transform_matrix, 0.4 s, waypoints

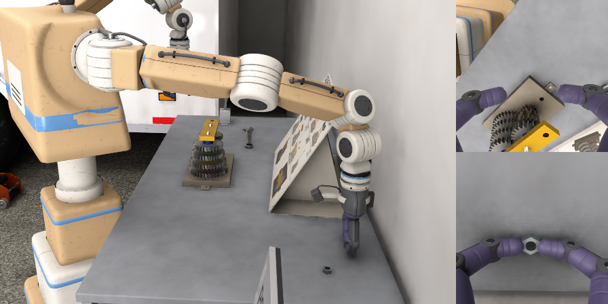R 415 -596 -2, 0 -1 -100, 60 80 0, 12, tips 0 -16 129, 0 13 130. L 362 94 180, 0 -1 -100, 99 17 -1, 48, tips 0 33 130, 0 -32 131. Base. Camera -274 -1220 562, 49 79 -36, 85 -52 1
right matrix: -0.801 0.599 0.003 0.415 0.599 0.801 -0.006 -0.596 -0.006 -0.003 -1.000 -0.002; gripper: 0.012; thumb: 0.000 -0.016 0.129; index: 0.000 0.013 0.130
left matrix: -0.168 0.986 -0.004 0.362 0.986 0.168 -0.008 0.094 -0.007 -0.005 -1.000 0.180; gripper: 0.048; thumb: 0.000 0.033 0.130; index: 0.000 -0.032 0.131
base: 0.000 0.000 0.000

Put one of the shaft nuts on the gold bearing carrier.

right matrix: -0.884 0.468 0.003 0.409 0.468 0.884 -0.004 -0.584 -0.004 -0.002 -1.000 0.025; gripper: 0.000; thumb: 0.000 -0.013 0.128; index: 0.000 0.010 0.129
left matrix: -0.168 0.986 -0.004 0.362 0.986 0.168 -0.009 0.094 -0.008 -0.005 -1.000 0.180
base: 0.000 0.000 0.001
